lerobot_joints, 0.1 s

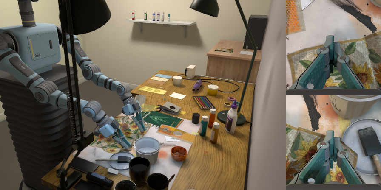R joints 43 -11 42 3 -48 -12, 621 -73 33, 58 21 -79, 28 -96 -6, 0. L joints 43 -10 41 2 -47 -12, 625 86 33, 58 -19 -79, -27 -96 3, 0. Torso joints 352. Camera 1060 -776 670, -41 81 -42, 89 45 1
{"right_j1.pos": 42.5, "right_j2.pos": -10.5, "right_j3.pos": 41.5, "right_j4.pos": 2.5, "right_j5.pos": -47.9, "right_j6.pos": -11.6, "right_grip.pos": 0, "left_j1.pos": 43.2, "left_j2.pos": -9.6, "left_j3.pos": 40.5, "left_j4.pos": 2.0, "left_j5.pos": -47.2, "left_j6.pos": -11.7, "left_grip.pos": 0, "t1.pos": 351.9}

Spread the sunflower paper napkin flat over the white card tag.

{"right_j1.pos": 43.4, "right_j2.pos": -10.2, "right_j3.pos": 37.5, "right_j4.pos": 3.1, "right_j5.pos": -44.6, "right_j6.pos": -12.0, "right_grip.pos": 0, "left_j1.pos": 44.3, "left_j2.pos": -9.3, "left_j3.pos": 36.2, "left_j4.pos": 2.5, "left_j5.pos": -44.0, "left_j6.pos": -12.0, "left_grip.pos": 0, "t1.pos": 351.9}
